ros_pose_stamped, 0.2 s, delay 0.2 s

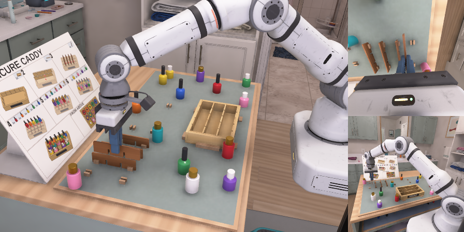R 636 367 95, 0 1 -100, 1 100 1, 3. Base. Camera 336 1026 601, 20 -84 -50, -97 -25 4
pose: {position: {x: 0.6361, y: 0.3671, z: 0.0952}, orientation: {x: -0.005, y: -1.000, z: -0.006, w: 0.001}}
gripper: {position: 0.0032}
base: {forward: 0.0000, left: 0.0000, turn_left: 0.000}

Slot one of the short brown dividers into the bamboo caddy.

pose: {position: {x: 0.5739, y: 0.2937, z: 0.1140}, orientation: {x: -0.005, y: -1.000, z: -0.005, w: 0.010}}
gripper: {position: 0.0002}
